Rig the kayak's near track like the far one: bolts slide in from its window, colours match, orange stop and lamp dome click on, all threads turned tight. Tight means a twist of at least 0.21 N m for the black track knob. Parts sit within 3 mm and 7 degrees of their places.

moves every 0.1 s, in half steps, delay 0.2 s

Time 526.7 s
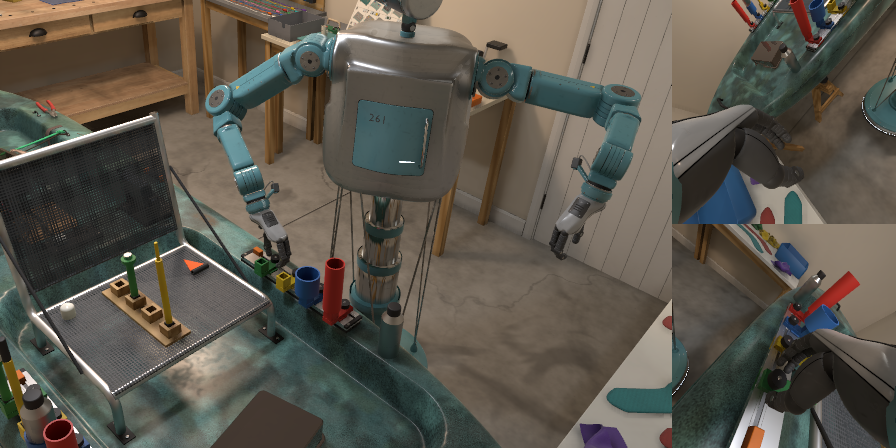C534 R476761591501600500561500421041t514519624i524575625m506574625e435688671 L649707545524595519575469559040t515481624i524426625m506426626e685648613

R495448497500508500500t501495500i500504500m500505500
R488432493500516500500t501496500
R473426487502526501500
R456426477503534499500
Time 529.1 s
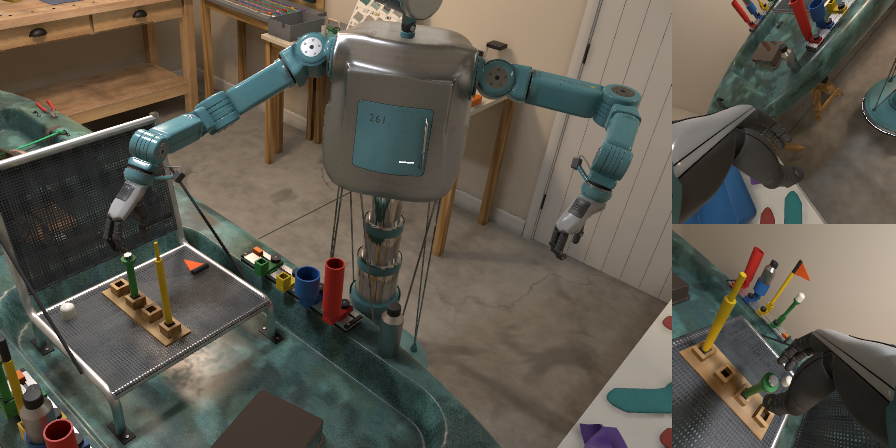C534 R395721546505600498441501419050t515514624i524579625m506579625e434677635 L649707545525595519575469559040t515481624i524426625m506426626e685648613

hold
hold
R500500500499500502500
hold
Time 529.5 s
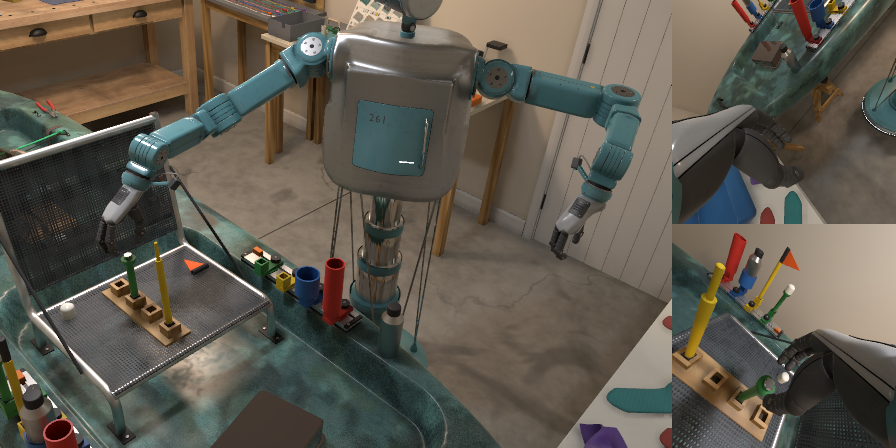C534 R393722545504600497434500425050t515514624i524579625m506579625e436677631 L649707545524595519575469559040t515481624i524426625m506426626e685648613

hold
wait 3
R500512500
R502524501
R502532501
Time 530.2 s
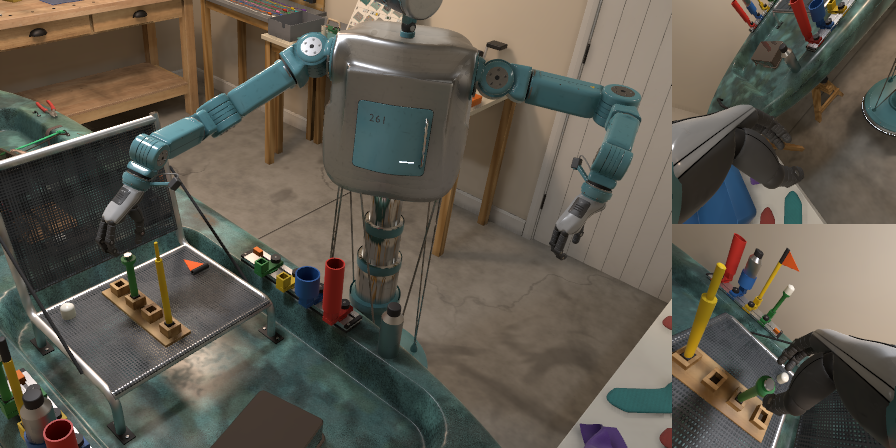C534 R393722545503600496434500425050t515514624i524579625m506579625e436678632 L649707545524595519575469559040t515481624i524426625m506426626e685648613

R501534498
R501530498
R501524498
R500514500
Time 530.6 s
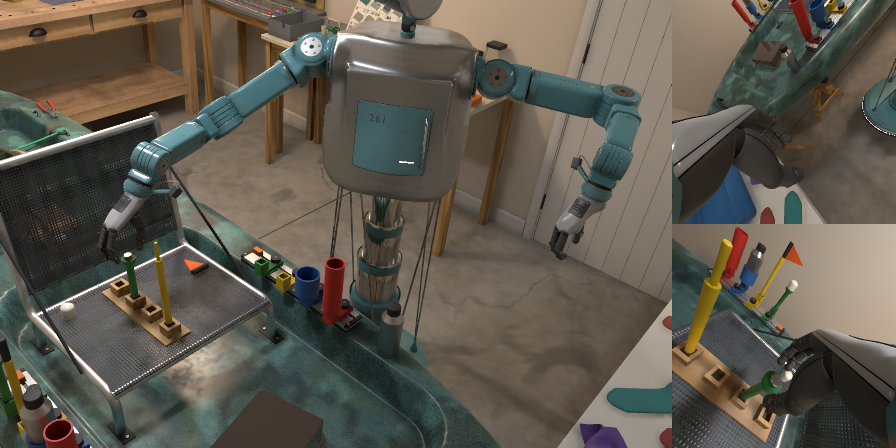C534 R393728545503600496434500425050t515514624i524579625m506579625e437680631 L649707545524595519575469559040t515481624i524426625m506426626e685648613

hold
hold
Rt500504500i500498500m500497500
Rt500506500i500495500m500495500
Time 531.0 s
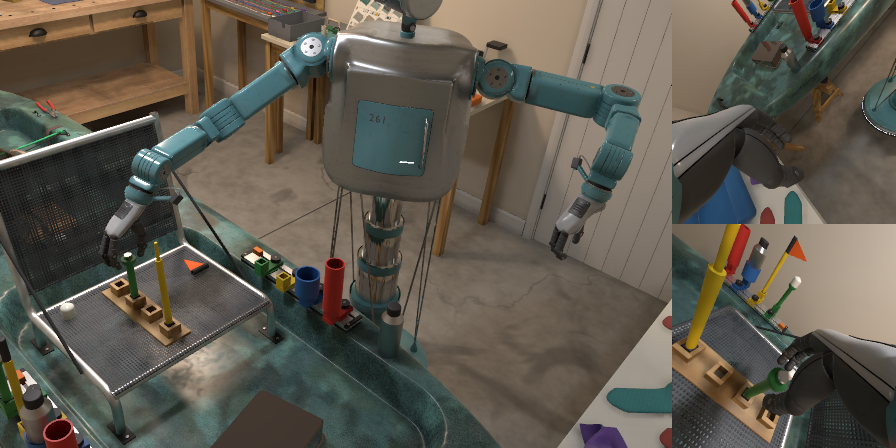C534 R393731545503600496434500425050t515514624i524579625m506579625e438681631 L649707545524595519575469559040t515481624i524426625m506426626e685648613

Rm500495500
Rt500504500i500496500m500495500
Rt500503500i500496500m500495500
Rt500503500i500496500m500495500
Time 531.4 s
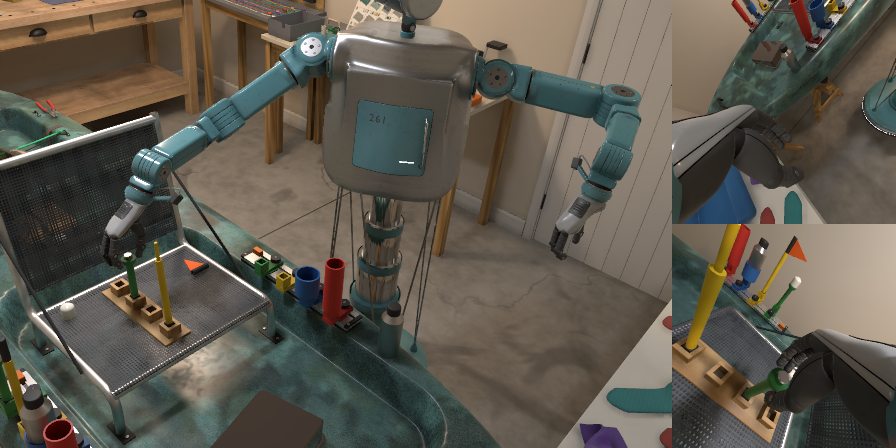C534 R393731545503600496434500425039t515520624i524574625m506574625e438681631 L649707545524595519575469559040t515481624i524426625m506426626e685648613

Rt500503500i500496500m500495500
Rt500503500i500496500m500495500
Rt500503500i500496500m500495500
Rt500499500i500496500m501500500
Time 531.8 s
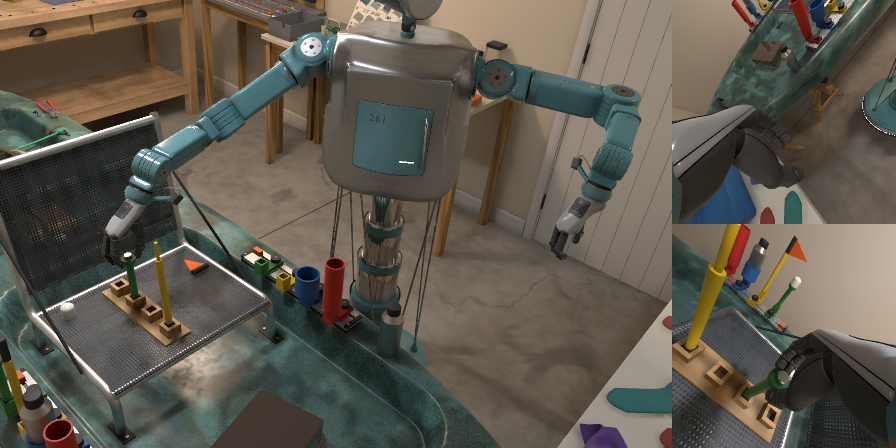C534 R393731545503600496434500425031t515523624i524569625m506568625e438681631 L649707545524595519575469559040t515481624i524426625m506426626e685648613

Ri500496500
Rt500505499i499500500m500497499
Rt501512498i499498499m499494498
Rt501509499i499499500m500495499
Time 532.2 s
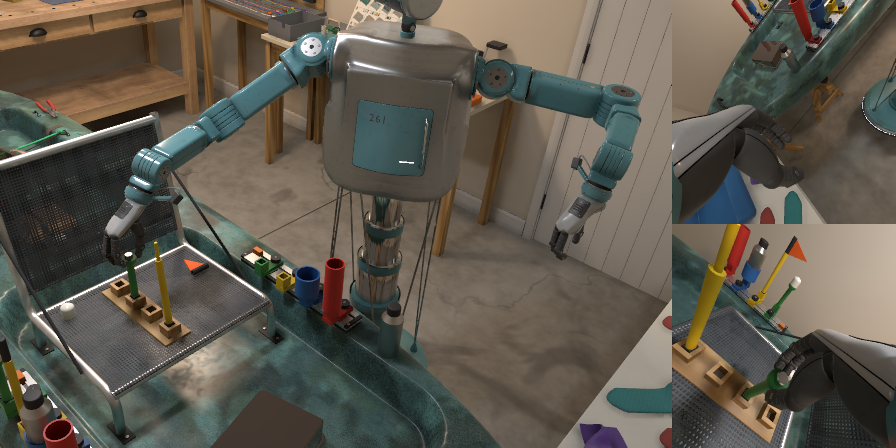C534 R393731545503600496434499425030t515522624i524566625m507567625e438680631 L649707545524595519575469559040t515481624i524426625m506426626e685648613

R500498500t500509498i500497499
R500488500i500496499m500495498
R499474502
R499464502
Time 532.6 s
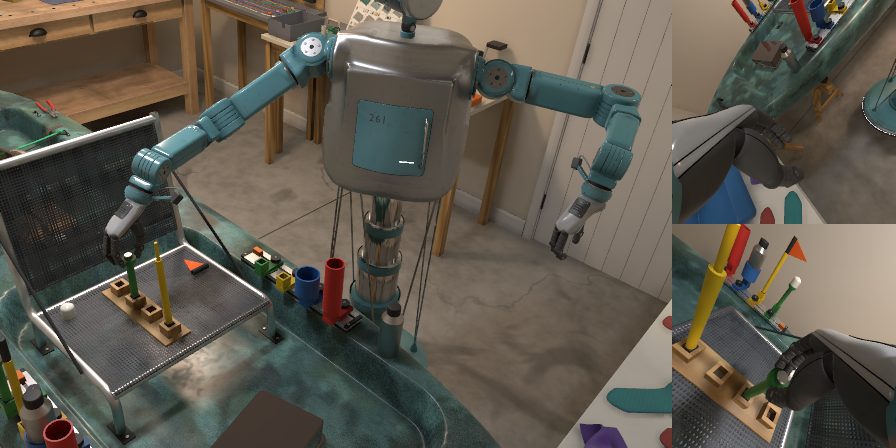C534 R393731545503600496434500425028t516524624i524567625m507567626e438680631 L649707545524595519575469559040t515481624i524426625m506426626e685648613

R499460502
R499460502
R499466502
R497482501t500510498m500494498
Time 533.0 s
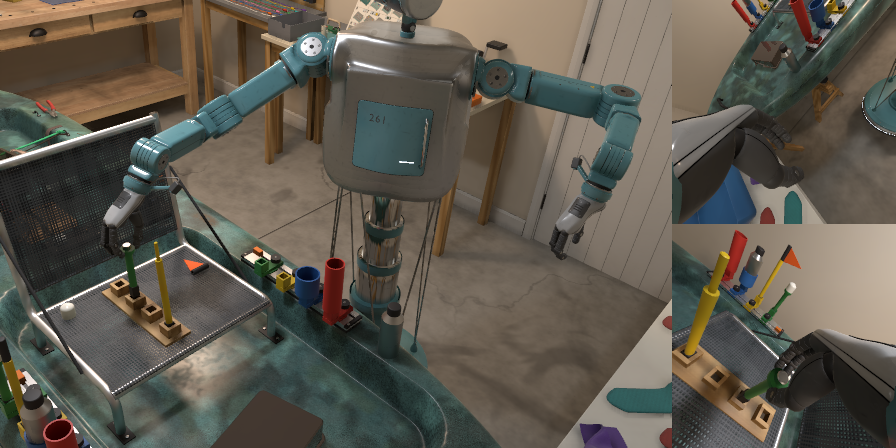C534 R393722545503600496434499425028t515524624i524567625m506567625e436678632 L649707545524595519575469559040t515481624i524426625m506426626e685648613

R500494500i499496499
hold
hold
R502486501502500501500t500511498
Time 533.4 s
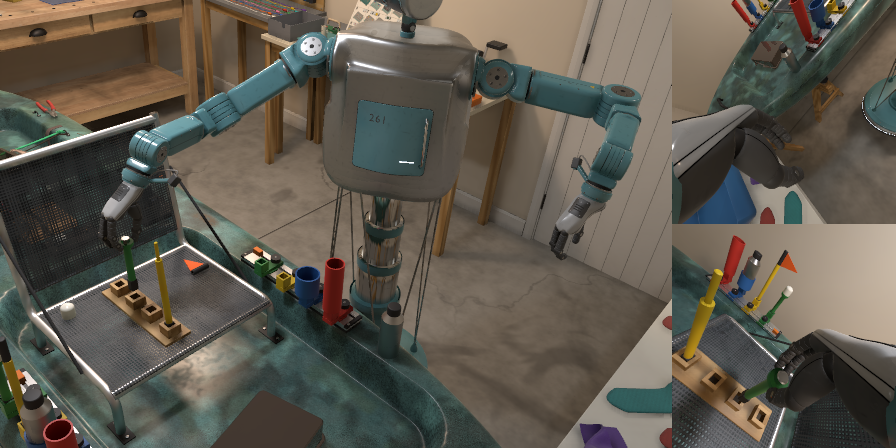C534 R393720545503600496434499425028t515524624i524567625m507567625e435677632 L649707545524595519575469559040t515481624i524426625m506426626e685648613

R510470503504500500500
R529456510507502500500i499495499
R551450516511502502500
R569454524512502503500t501512498m500493498
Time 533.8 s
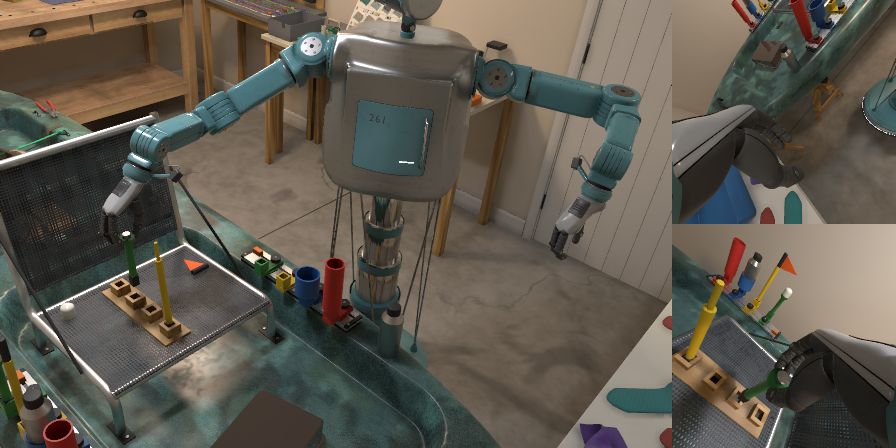C534 R396714546503600499433502425028t515524624i524567625m507567625e434676633 L649707545525595519575469559040t515481624i524426625m506426626e685648613

R585464529512500500500
R594476534512500500500e493502519
R595484535512502500500
R598490534512502500500
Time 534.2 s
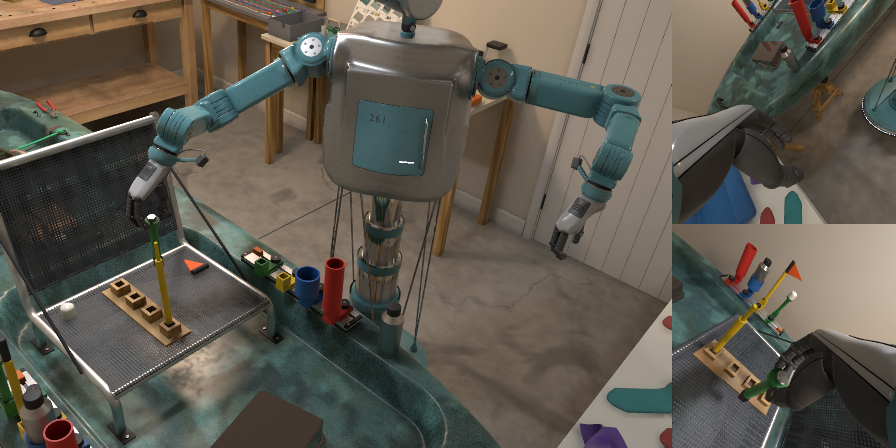C534 R410707551502600506433506426027t515524624i523567625m507567626e433677636 L649707545524595519575469559040t515481624i524426625m506426626e685648613

R599496532512500500500
R599502532512500500500
R598506534512502500500
R596510533512502500500
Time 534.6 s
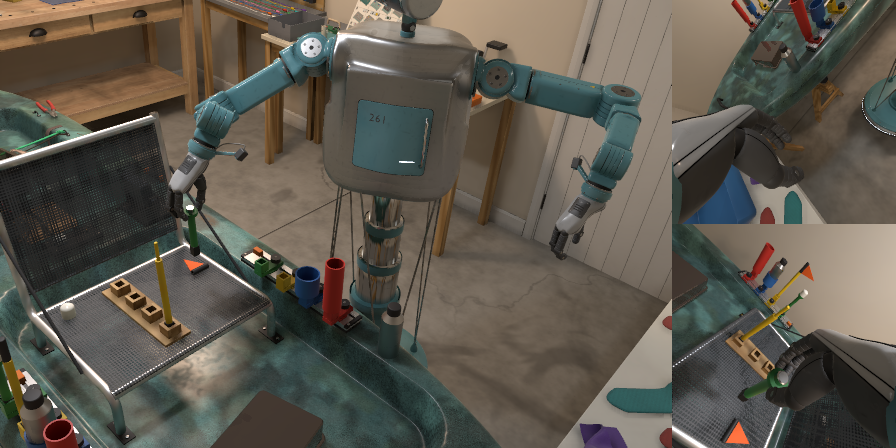C534 R431705559501599514432511427027t515524624i523567625m507567626e433678638 L649707545525595519575469559040t515481624i524426625m506426626e685648613

R597516531512500500500e511504481
R596524530512500500500e503488479
R590532532513502498500e502486476
R579544527513502498500e508492475
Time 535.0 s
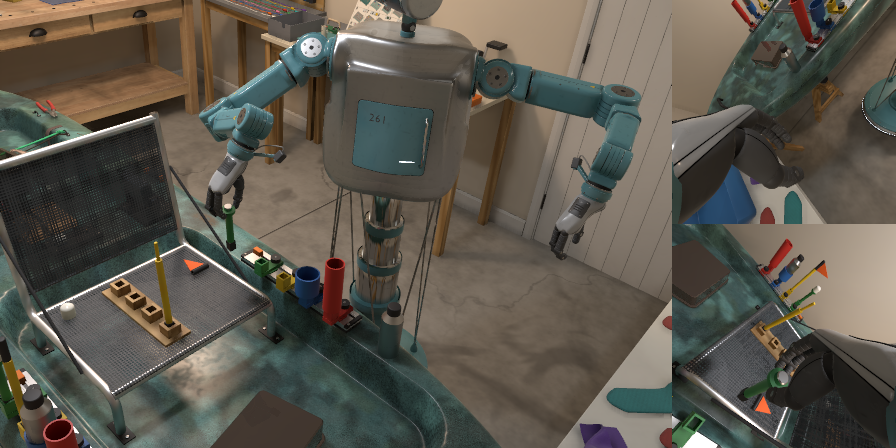C534 R452708566500598521431515429027t515524624i523567625m507567626e437682635 L649707545525595519575469559040t515481624i524426625m506426626e685648613

R561552519512502500500e510496478
R535548511509500501500e506494485
R516538505507500500500e500492493
R503522502e498494496
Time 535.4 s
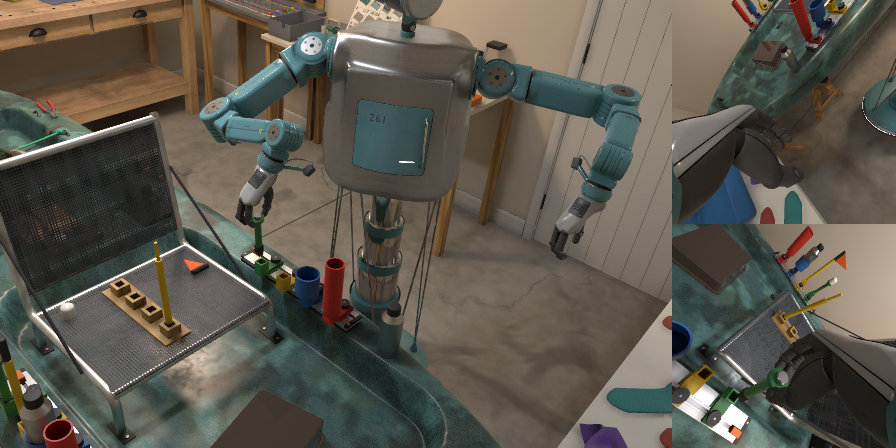C534 R468718572500595530430521431027t516524624i523567625m507567626e438679629 L649707545525595519575469559040t515481624i524426625m506426626e685648613

R500506500
hold
hold
Rt500512497
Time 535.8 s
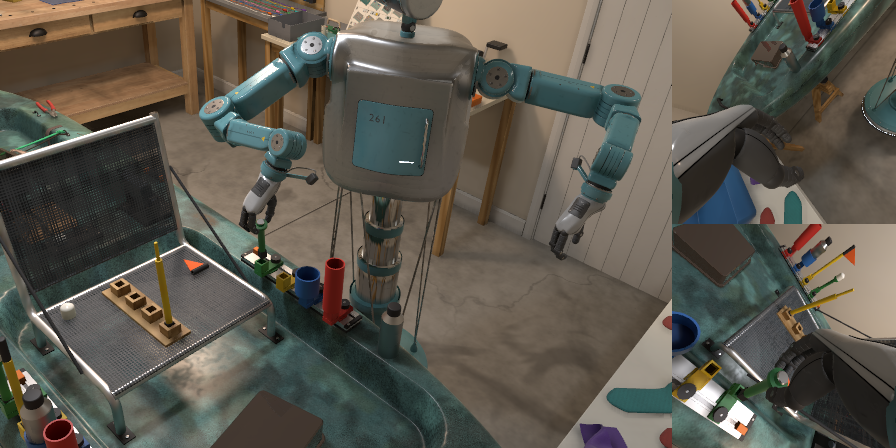C534 R468721572500595532430523432027t515524624i523567625m507567626e438679629 L649707545524595519575469559040t515481624i524426625m506426626e685648613

hold
hold
R501510498502496501500
R502520497503492502500
R501520498
